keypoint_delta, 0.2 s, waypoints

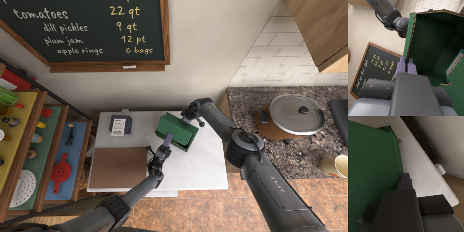R 64 898 327, -23 97 12, 47 0 88, 0. L -21 801 195, 42 -45 79, 21 89 40, 9. Base. Camera 1829, 0 93 36, 100 0 0

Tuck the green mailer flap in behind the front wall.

R499501499501500500501500500 L498498498506537510503505504 B500500500
